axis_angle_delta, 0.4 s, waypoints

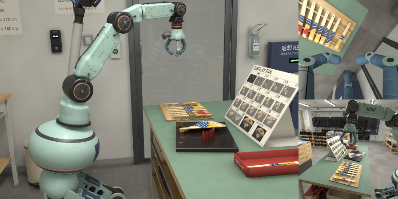R 495 248 305, 1 17 -98, 4 98 17, 34, tips 0 -25 133, 21 13 133, -22 13 133. Base. Camera 114 -1481 452, 12 97 -22, 99 -13 -3

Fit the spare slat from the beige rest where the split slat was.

position: 0.0 -0.1 0.0; gripper: 3.4; thumb: 0.0 0.0 0.0; index: 0.0 0.0 0.0; middle: 0.0 0.0 0.0
base: -0.1 1.4 0.0
